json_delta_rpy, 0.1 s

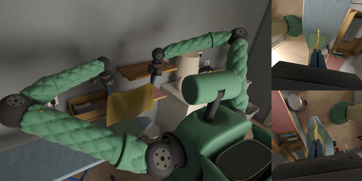R 625 -124 362, 0 14 -99, -100 -1 0, 3. L 627 208 362, 0 -14 -99, 100 0 0, 3. Base. Camera -256 556 975, 72 -45 -53, -50 -86 4

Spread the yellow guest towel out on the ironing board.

{"right": {"position": {"x": 0.0, "y": 1.4, "z": 0.1}, "grip": 0.00}, "left": {"position": {"x": 0.0, "y": 1.4, "z": -0.2}, "grip": 0.00}, "base": {"forward": 0.0, "left": 24.6, "turn_left": 0.0}}
